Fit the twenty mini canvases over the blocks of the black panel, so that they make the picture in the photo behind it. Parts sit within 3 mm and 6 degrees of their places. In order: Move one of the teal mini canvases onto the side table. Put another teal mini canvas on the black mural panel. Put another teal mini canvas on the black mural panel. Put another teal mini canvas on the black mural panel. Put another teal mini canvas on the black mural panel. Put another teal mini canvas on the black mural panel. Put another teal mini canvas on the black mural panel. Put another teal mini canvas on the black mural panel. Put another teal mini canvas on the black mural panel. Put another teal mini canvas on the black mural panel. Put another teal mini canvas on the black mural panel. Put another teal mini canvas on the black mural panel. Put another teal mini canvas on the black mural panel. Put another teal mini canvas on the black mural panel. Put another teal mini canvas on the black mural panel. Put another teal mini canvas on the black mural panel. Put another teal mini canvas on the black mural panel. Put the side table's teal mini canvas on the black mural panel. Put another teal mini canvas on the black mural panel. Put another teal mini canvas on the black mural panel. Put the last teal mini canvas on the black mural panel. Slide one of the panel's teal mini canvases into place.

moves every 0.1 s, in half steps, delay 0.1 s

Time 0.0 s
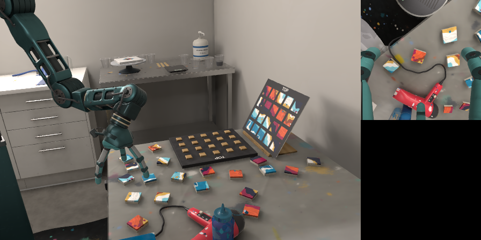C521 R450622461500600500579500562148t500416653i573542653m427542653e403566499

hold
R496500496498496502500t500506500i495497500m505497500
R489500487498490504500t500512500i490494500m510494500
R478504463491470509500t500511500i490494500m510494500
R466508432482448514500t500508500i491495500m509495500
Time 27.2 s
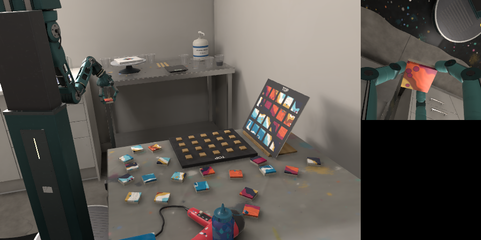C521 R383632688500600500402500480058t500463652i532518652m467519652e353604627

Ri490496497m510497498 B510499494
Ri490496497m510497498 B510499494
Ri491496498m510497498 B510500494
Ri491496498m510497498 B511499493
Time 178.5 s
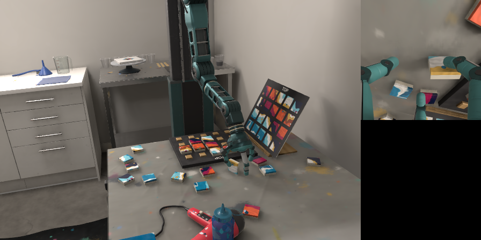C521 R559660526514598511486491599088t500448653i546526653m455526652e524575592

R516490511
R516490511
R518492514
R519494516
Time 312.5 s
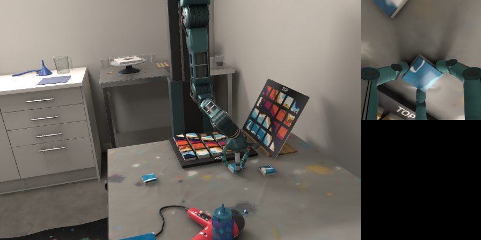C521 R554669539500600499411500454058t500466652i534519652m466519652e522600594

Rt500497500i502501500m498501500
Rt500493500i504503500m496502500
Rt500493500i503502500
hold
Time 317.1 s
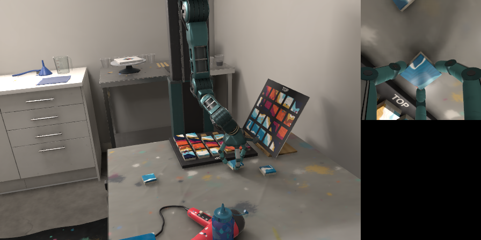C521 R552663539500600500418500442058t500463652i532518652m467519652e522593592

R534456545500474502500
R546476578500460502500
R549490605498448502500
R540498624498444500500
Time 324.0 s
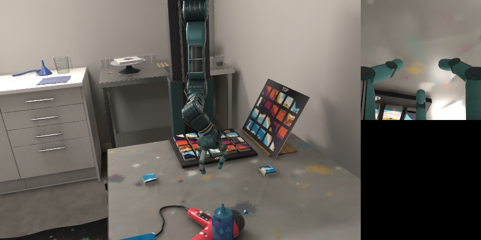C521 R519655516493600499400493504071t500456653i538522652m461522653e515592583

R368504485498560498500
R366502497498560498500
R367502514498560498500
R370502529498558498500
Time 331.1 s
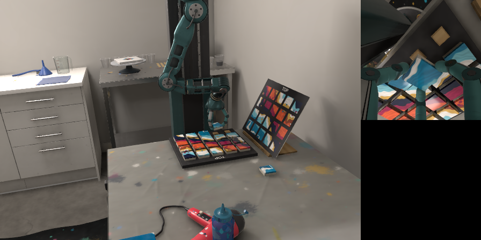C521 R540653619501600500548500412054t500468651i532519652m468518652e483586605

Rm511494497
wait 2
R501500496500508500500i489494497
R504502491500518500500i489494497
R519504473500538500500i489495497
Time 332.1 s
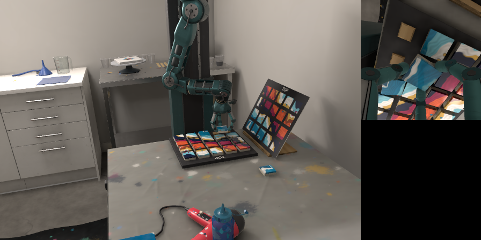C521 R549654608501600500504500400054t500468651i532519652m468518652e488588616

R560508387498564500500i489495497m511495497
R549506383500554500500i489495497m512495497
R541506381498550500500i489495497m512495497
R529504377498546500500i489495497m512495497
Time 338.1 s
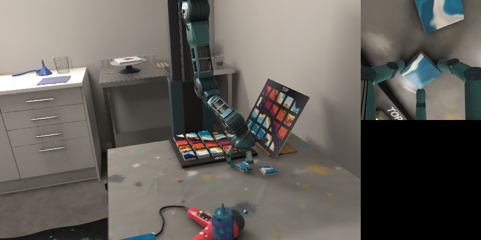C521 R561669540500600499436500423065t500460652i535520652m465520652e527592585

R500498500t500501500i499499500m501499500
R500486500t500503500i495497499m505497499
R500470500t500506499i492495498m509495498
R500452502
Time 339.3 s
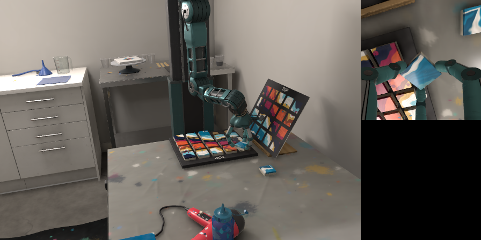C521 R563653560501600497448498415058t500463652i532518652m467519652e518594606

R474500627504456501500
R462502625506452503500
R452502623504448503500
R439500617502442502500
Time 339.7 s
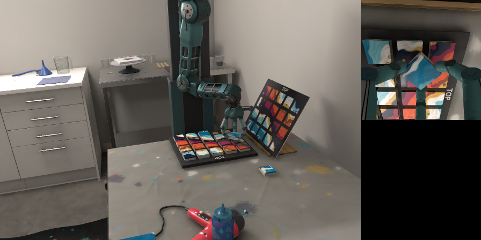C521 R559653590501600498479498402058t500463652i532518652m467519652e504592617

R430498611502436500500
R432498593502430500500
R441498574502430500500
R464500548502448500500
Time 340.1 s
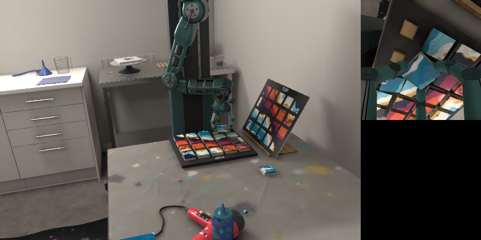C521 R545653613500600498524498403058t500463652i532518652m467519652e486587613

R487500526504470501500
hold
R501500504
R500500502500500500500
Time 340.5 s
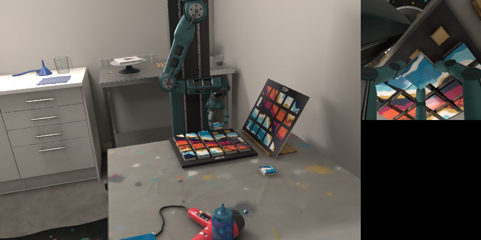C521 R540653619500600500548499412058t500463652i532518652m467519652e483586604

R500500500
hold
hold
hold
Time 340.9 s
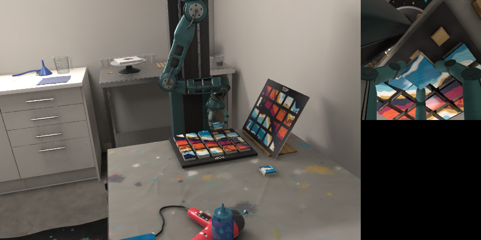C521 R540653620500600499548499412058t500463652i532518652m467519652e483586604

R502516500
R502532502500502500500
R500540500
R500536500
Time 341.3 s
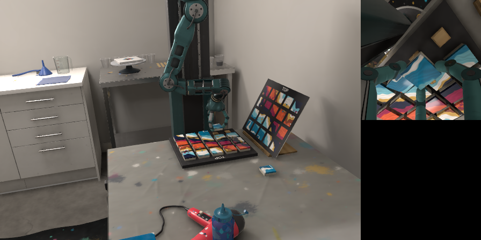C521 R541656620500600500548499412058t500463652i532518652m467519652e484587604

R500530500
R500524500
R500518500
R500514500
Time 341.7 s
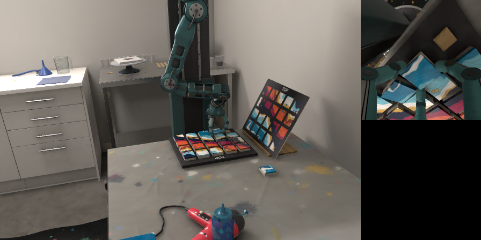C521 R540663620500600500547500412058t500463652i532518652m467519652e485587604

hold
hold
hold
R500492498
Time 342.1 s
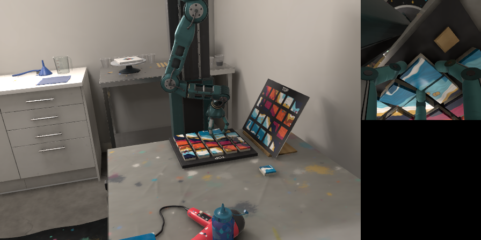C521 R540664620500600500547499412058t500464652i532518652m466519653e485587604

R500480498
R500464500t500505499i492497498m510494497
R500456500
R500458500i492497498
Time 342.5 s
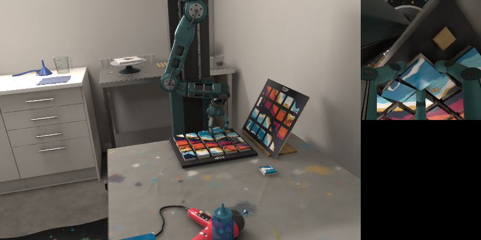C521 R540660620500600500547499412058t500464652i532518652m466519653e484587604

R500466500i492497498
R500480500i492497498
Ri492497498m509494497
Ri492497498m509494497
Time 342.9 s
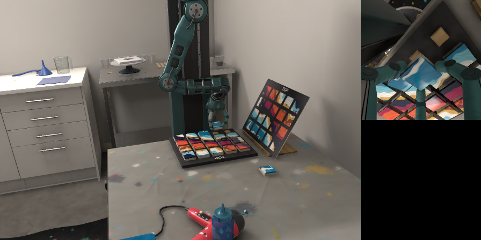C521 R540653620501600499547499412058t500463652i532518652m467519653e483587604

Ri492497498m510494497
R500502502i492498498
R501516504495502503500i492498498
R503532507493504505500i492498498
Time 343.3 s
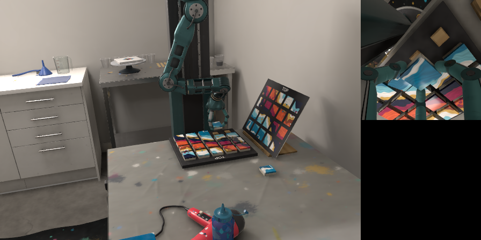C521 R540653620500600499547499412058t500463652i532518652m467519652e483587604

R504542503i492498498
R500540500i492498498
R498534498500500500500i492498498
R498526500i492498498
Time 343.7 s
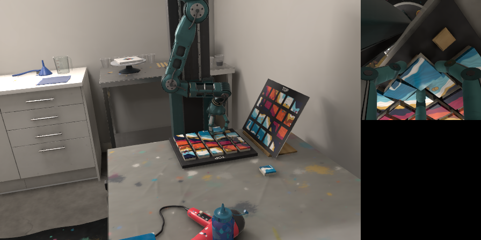C521 R541662620498600496546498411058t500463652i532518652m467519652e486588602

R500520500i492498498
R500514500i492498498
R500510498i492498498
Ri493499498
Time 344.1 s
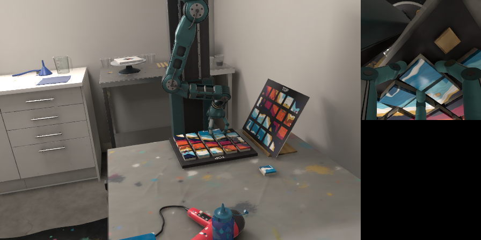C521 R541665620498600496546498411058t500463652i531518652m466519652e487588602

Ri493499499m509493498
Ri493499499m509493498
Rt500504499i494499499m507495498
R500502500t500501500i498500500m502498500
Rt500499500i501500500m499500500
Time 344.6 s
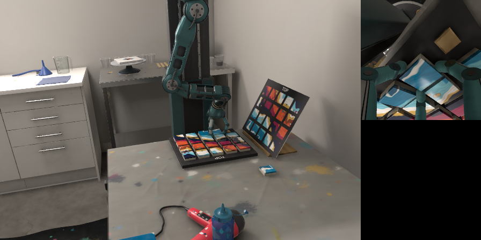C521 R541665620498600496546497411058t500463652i532518652m467519652e487588602

Rt500499500m499501500
Rt500498500i502501500m498501500
R498500498t500498500i502501500m497502500
R498496498t500496500i503502500m495503500
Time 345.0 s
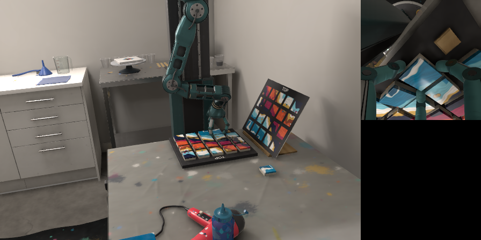C521 R541665620498600496546497411061t500461652i533519652m466520652e487588602

R498490498t500497500
R500482500m494503501
R502466500m495503501
R507454497500498498500
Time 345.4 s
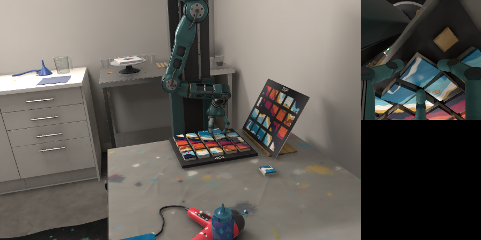C521 R541662620498600496546498411069t500458652i536521652m462522652e486588602

R526452491500494492500t500499500i501501500m501500500
R550458481498490479500m502499500
R580464462490484457500i502501500
R597468441481478439500
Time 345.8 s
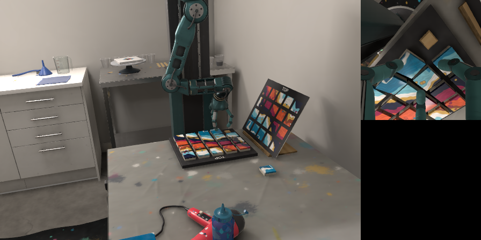C521 R548653617509600496550492414070t500457652i537521652m461523652e486588604

R600472421469468435500
R594478410460456444500
R586484400449442460500t500499501
R580488391443434479500
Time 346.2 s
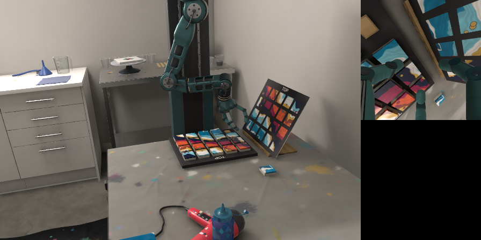C521 R569647601551585483559452435071t500457652i538522652m461522652e485587610

R571492385443430501500
R564498378445428522500
R557502372453430542500
R550504367463438554500
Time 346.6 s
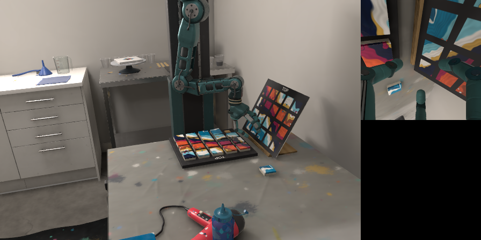C521 R583646577557580480580441492072t500456653i538522652m461522652e500592612

R540504363477446559500
R532508364491454559500
R521510376506468556500
R514512391515480552500
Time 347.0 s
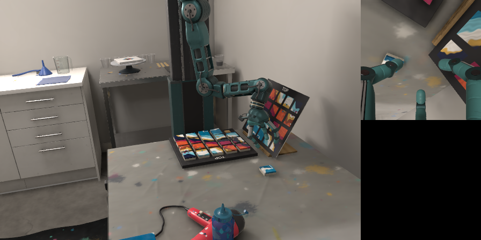C521 R590648549529595487592476531072t500456653i538522652m461522652e529593598

R508510402517486542500
R503508407514486533500
R497504428508486520500
R494500456504488509500
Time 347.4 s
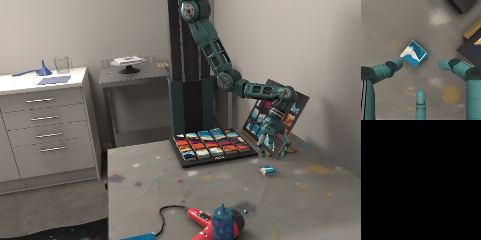C521 R591650532504600499592497538072t500456653i538522652m462522652e552583579

R494500480
hold
R500498500498500500500
hold
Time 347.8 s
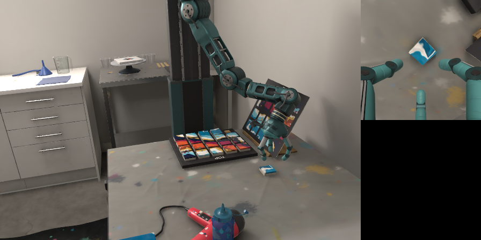C521 R590650526500600501590499543072t500456653i538522652m462522652e556580574

hold
R500508500
R500520500e500518500
R500530500e500534500
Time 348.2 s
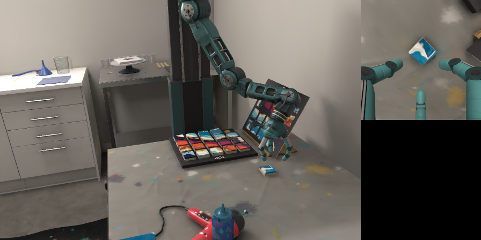C521 R590650526500600500590500543072t500456653i538522652m462522652e555580574

R500532500e500540502
R500520500e500524500
R500508500
hold
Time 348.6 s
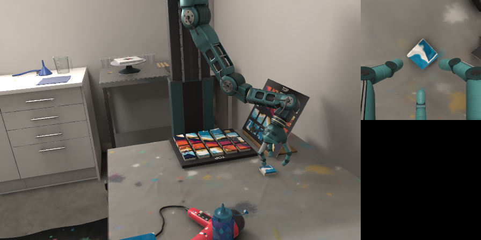C521 R590656526500600500590500543072t500456653i538522652m462522652e555586574

hold
hold
R495508505
R492516511
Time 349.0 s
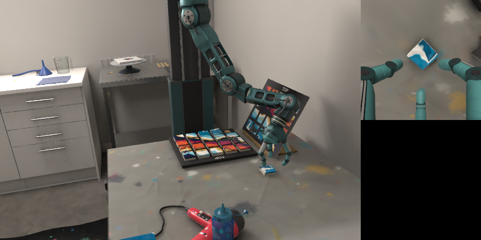C521 R590656526500600500590500543072t500456653i538522652m462522652e555586574

R489526514
R489534514
R492542511
R497546504
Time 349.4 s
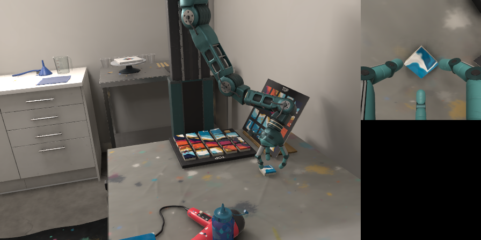C521 R588662529500600500590500543072t500456653i538522652m462522652e554588576

R502536500
R502524498
R500512500
hold
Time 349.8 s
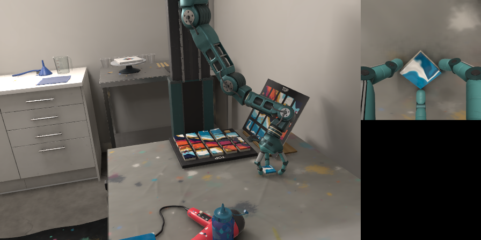C521 R588669529500600501590500543072t500456653i538522652m462522652e556586575

hold
hold
Rt500506500i496498501m504497500
R500498500
Rt500506499i496498500m504497500
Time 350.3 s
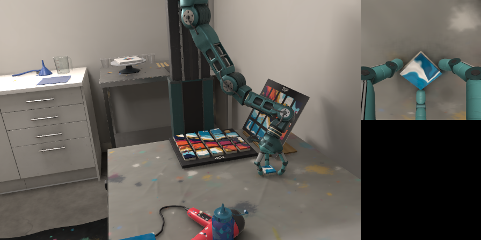C521 R588669529500600500590500543070t500457653i537522652m462522653e556586575

Rt500505500i495497500m504497500
Rt500502500i498499500m501499500
Rt500504499i495497499m505497499
Rt500507497i491495497m509495497
Rt500506498
